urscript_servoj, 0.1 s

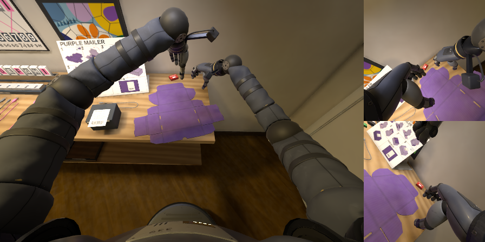R joints 58 18 -40 65 56 -54 -14, 738 -88 919, 22 17 -96, 76 59 28, 68, tips 15 6 124, 21 87 126, 4 90 125, -12 90 122, -27 92 108. L joints 84 13 -66 85 45 -92 58, 635 -2 1052, 6 -1 -100, -100 4 -6, 68, tips 15 -6 124, 21 -87 126, 4 -90 125, -12 -90 122, -27 -92 108. Torso joints 657. Base. Head 0 52. Camera 126 0 1362, 61 0 -79, 0 -100 0
servoj([1.0206, 0.3157, -0.7029, 1.1295, 0.9832, -0.9507, -0.2447]) # right
rq_move(75) # right
set_thumb([0.015, 0.006, 0.124]) # right
set_index([0.021, 0.087, 0.126]) # right
set_middle([0.004, 0.090, 0.125]) # right
set_ring([-0.012, 0.090, 0.122]) # right
set_little([-0.027, 0.092, 0.108]) # right
servoj([1.4601, 0.2281, -1.1551, 1.4768, 0.7817, -1.5995, 1.0203]) # left
rq_move(75) # left
set_thumb([0.015, -0.006, 0.124]) # left
set_index([0.021, -0.087, 0.126]) # left
set_middle([0.004, -0.090, 0.125]) # left
set_ring([-0.012, -0.090, 0.122]) # left
set_little([-0.027, -0.092, 0.108]) # left
set_torso([0.657])
set_base([0.000, 0.000, 0.0000])
set_head([0.0012, 0.9080])

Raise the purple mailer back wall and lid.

servoj([1.0176, 0.3010, -0.7060, 1.1027, 0.9816, -0.9313, -0.2593]) # right
rq_move(130) # right
set_thumb([0.015, 0.018, 0.124]) # right
set_index([0.021, 0.076, 0.126]) # right
set_middle([0.004, 0.078, 0.125]) # right
set_ring([-0.012, 0.078, 0.122]) # right
set_little([-0.028, 0.079, 0.109]) # right
servoj([1.3717, 0.3581, -1.1740, 1.5603, 0.7286, -1.4676, 0.9810]) # left
rq_move(131) # left
set_thumb([0.015, -0.018, 0.124]) # left
set_index([0.021, -0.076, 0.126]) # left
set_middle([0.004, -0.078, 0.125]) # left
set_ring([-0.012, -0.078, 0.122]) # left
set_little([-0.027, -0.079, 0.109]) # left
set_base([0.000, 0.000, -0.0002])
set_head([-0.0010, 0.9076])
